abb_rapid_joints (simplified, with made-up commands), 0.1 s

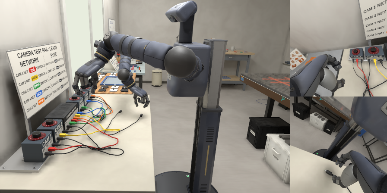R joints 95 29 -116 118 -58 68 88, 283 -92 79, -1 -7 -100, -98 22 -1, 33, tips 15 22 124, 23 71 126, 6 71 125, -10 40 66, -21 39 60. L joints 130 72 -113 120 -109 87 -98, 495 361 301, 5 -6 -100, -82 -58 0, 33, tips 15 -22 124, 23 -71 125, 6 -71 125, -10 -40 66, -22 -39 59. Torso joints 678. Base. Camera 280 1162 544, -2 -95 -31, -100 1 1
T_ROB_R: MoveAbsJ [95.0,29.2,-116.0,118.1,-57.7,68.1,87.8], v10, fine, tool0;
T_ROB_R: g_MoveTo 33.5;
T_ROB_R: Set_thumb [14.9,22.4,124.5];
T_ROB_R: Set_index [23.5,71.0,125.7];
T_ROB_R: Set_middle [6.3,70.8,125.1];
T_ROB_R: Set_ring [-9.7,39.9,65.7];
T_ROB_R: Set_little [-21.0,39.5,59.7];
T_ROB_L: MoveAbsJ [129.9,72.1,-113.1,119.7,-108.6,87.4,-98.5], v10, fine, tool0;
T_ROB_L: g_MoveTo 33.5;
T_ROB_L: Set_thumb [14.9,-22.4,124.2];
T_ROB_L: Set_index [23.3,-70.8,125.0];
T_ROB_L: Set_middle [6.1,-71.0,125.4];
T_ROB_L: Set_ring [-9.8,-40.0,66.0];
T_ROB_L: Set_little [-21.5,-39.5,59.3];
Set_torso [677.8];
Set_base [0.0,0.0,0.0];

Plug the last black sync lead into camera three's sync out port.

T_ROB_R: MoveAbsJ [91.8,28.7,-117.6,116.4,-60.1,65.6,87.6], v200, fine, tool0;
T_ROB_R: g_MoveTo 33.2;
T_ROB_R: Set_thumb [14.5,22.2,124.5];
T_ROB_R: Set_index [23.5,70.9,125.7];
T_ROB_R: Set_middle [7.1,71.5,125.0];
T_ROB_R: Set_ring [-9.7,39.8,65.6];
T_ROB_R: Set_little [-21.2,39.5,59.4];
T_ROB_L: MoveAbsJ [129.9,72.1,-113.1,119.8,-108.6,87.4,-98.4], v10, fine, tool0;
T_ROB_L: Set_thumb [15.1,-22.5,124.8];
T_ROB_L: Set_index [23.5,-70.2,125.2];
T_ROB_L: Set_middle [6.5,-70.9,125.2];
T_ROB_L: Set_ring [-9.9,-40.1,65.6];
T_ROB_L: Set_little [-21.0,-39.6,58.4];
